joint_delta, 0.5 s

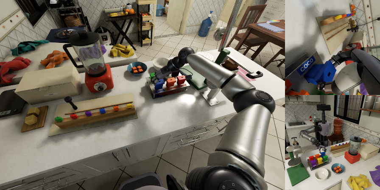R joints 96 64 86 81 -58 -67 -87, 549 -249 111, 32 -5 -95, -3 100 -6, 47, tips 13 8 104, 20 68 105, 5 68 105, -8 37 47. Torso joints 805. Base. Head -16 50. Camera 125 -24 563, 61 -18 -77, -28 -96 0

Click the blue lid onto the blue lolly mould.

R491458497415545443485485t502530494i499484498m500485496r500500500 B500500500
